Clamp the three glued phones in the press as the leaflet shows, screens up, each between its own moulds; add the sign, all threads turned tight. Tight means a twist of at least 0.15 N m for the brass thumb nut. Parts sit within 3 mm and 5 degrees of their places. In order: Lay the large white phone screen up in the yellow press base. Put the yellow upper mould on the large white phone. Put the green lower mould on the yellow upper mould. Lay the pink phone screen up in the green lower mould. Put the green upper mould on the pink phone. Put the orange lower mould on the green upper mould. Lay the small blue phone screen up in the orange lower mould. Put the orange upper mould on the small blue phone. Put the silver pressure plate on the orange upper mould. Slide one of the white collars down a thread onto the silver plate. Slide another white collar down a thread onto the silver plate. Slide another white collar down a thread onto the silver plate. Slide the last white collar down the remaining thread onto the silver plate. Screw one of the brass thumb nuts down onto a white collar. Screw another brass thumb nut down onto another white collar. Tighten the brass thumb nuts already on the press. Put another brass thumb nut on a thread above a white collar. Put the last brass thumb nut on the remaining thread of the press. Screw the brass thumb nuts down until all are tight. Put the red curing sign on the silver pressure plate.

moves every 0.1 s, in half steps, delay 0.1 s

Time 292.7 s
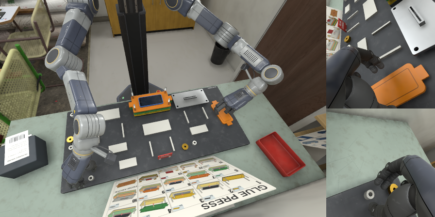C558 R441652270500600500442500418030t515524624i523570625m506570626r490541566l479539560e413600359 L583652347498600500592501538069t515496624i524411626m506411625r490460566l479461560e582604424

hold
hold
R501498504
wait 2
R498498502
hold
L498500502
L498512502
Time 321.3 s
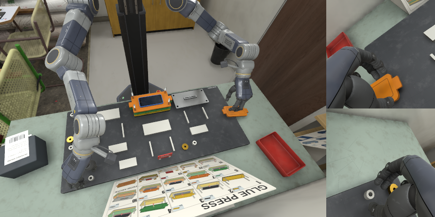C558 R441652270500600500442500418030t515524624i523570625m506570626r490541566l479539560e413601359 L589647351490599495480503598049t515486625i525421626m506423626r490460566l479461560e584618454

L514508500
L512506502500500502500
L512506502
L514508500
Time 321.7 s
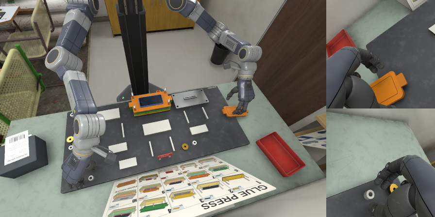C558 R441652270500600500442500418030t515524624i523570625m506570626r490541566l479539560e413601359 L593649351489599496480502598069t515496624i523411626m506411625r490460566l479461560e584619454

L514508500
L512506500498502500500
L512506500498502502500
L514508502
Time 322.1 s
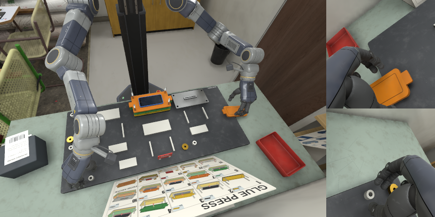C558 R441652270500600500442500418030t515524624i523570625m506570626r490541566l479539560e413601359 L596651350488599495481503598069t515496624i523411626m506411625r490460566l479461560e584619453

L514508502
L514506500
L512506500498500502500
L512506500
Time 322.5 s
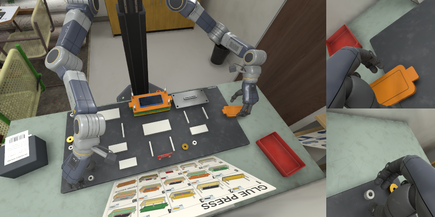C558 R441652270500600500442500418030t515524624i523570625m506570626r490541566l479539560e413601359 L599653350487599495481503598069t515496624i523411626m506411625r490460566l479461560e583619453

L514508500
L514506500500500500500
L512506500
L506502501
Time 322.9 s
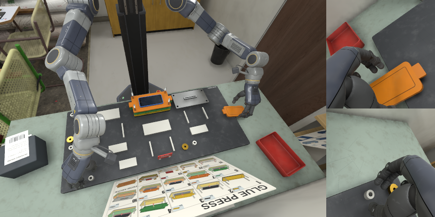C558 R441652270500600500442500418030t515524624i523570625m506570626r490541566l479539560e413601359 L603655350486599495481503598069t515496624i523411626m506411625r490460566l479461560e583619452

L502500502500500500500
hold
hold
L496508503500500502500
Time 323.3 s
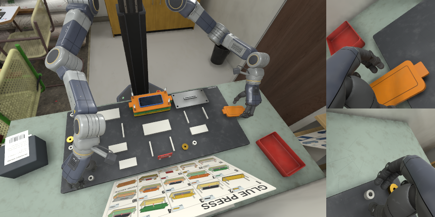C558 R441652270500600500442500418030t515524624i523570625m506570626r490541566l479539560e413601359 L604655350486599495481503598069t515496624i523411626m506411625r490460566l479461560e583619451

L496518501
L496520501498502502500e498504498
L496518501
hold
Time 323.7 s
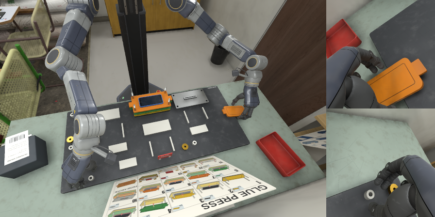C558 R441652270500600500442500418030t515524624i523570625m506570626r490541566l479539560e413601359 L603659350484599494482503598069t515496624i523411626m506411625r490460566l479461560e583620451

hold
L498498502
hold
Lt500496500i500502500m500504500
Lt500495500i500503500m500505500
Lt500495500i500503500m500505500
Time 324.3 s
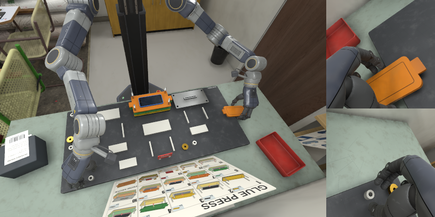C558 R441652270500600500442500418030t515524624i523570625m506570626r490541566l479539560e413601359 L603660350485599494482503598066t515494624i523412626m506413625r490460566l479461560e582620451

Lt500495500i500503500m500505500
Li500503500m500505500
Lt500501500i500503500m501500500
Li500504500
Lt500499500i500499500m500501500
Lt501493500i500501500m500504499l500500499
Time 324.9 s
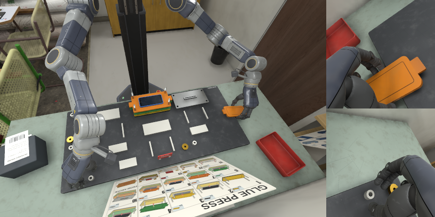C558 R441652270500600500442500418030t515524624i523570625m506570626r490541566l479539560e413601359 L603660350484599494482503598061t515492624i523417626m507416626r490460566l479461560e582621451

Lt501487500i500503500m500506499r500500497l501500497
Lt501484499i500506500m500508499
Lr500500497l501499497
Li500507499m499509498r500500497l501500497
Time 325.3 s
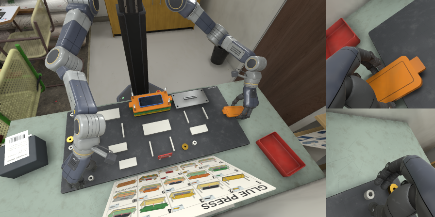C558 R441652270500600500442500418030t515524624i523570625m506570626r490541566l479539560e413601359 L603660350484599494482503598057t515490625i524417626m507417626r490460563l479461557e582621451

Ll500500498
Lr500500497l500500498
hold
Lt500485499m500508499r500499497l500499498
hold
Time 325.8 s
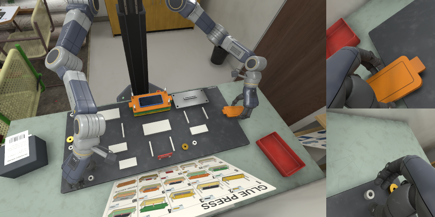C558 R441652270500600500442500418030t515524624i523570625m506570626r490541566l479539560e413601359 L603660350484599494482503598057t515490625i524417625m506418625r491460559l479461554e582620451

hold
L498484502r499499499l500499499
L496470503
L482464502
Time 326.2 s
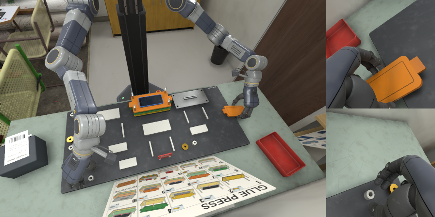C558 R441652270500600500442500418030t515524624i523570625m506570626r490541566l479539560e413601359 L603658350484599494482503598057t515490625i524418625m506418625r490459557l479459552e583620451

L464462503500500498500r500499499l500499499
L444464504
L428466504502498498500e503496506
L420468503501498496500
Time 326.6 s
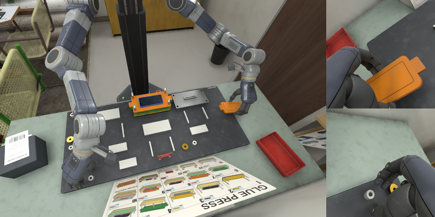C558 R441652270500600500442500418030t515524624i523570625m506570626r490541566l479539560e413601359 L594651350486599494482503598057t515490625i524418625m506418625r490458556l478458551e583620453

L418468503
L416470506502500498500
L416472506502498498500
L416474504502498498500e503492479
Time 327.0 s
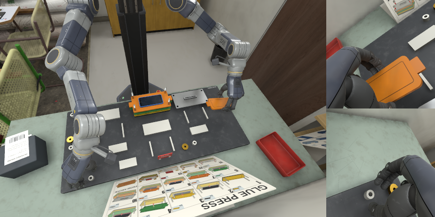C558 R441652270500600500442500418030t515524624i523570625m506570626r490541566l479539560e413601359 L576644351489599495481503598057t515490625i524418625m506418625r490458556l478458551e583620453

L418474503502500498500
L418474505501500496500
L416474506
L416476506502500498500
